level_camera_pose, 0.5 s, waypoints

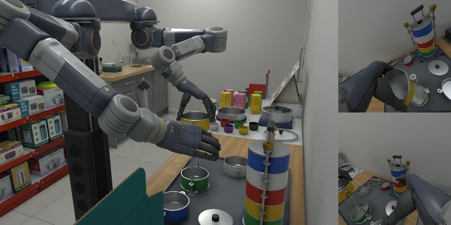R 50 288 657, 20 70 68, 98 -9 -20, 96, tips 15 -17 120, 21 112 122, 4 112 123, -12 112 118, -29 110 99. L 86 297 915, 0 100 -4, -99 1 13, 96, tips 15 12 123, 21 -102 125, 4 -101 125, -13 -98 122, -28 -94 107. Base. Camera 575, -1 29 96, 100 2 0
R512572414520570568598491480096t500500500i500500500m500500500r500500500l500500500 L522574479500600496401501513096t500500500i500500500m500500500r500500500l500500500 B500500500

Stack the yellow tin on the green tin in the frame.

R513572414520570568598491480096t500500499m500499499 L521579479500600496401501513084t499467505i497515503m502518500r501505501l501499500
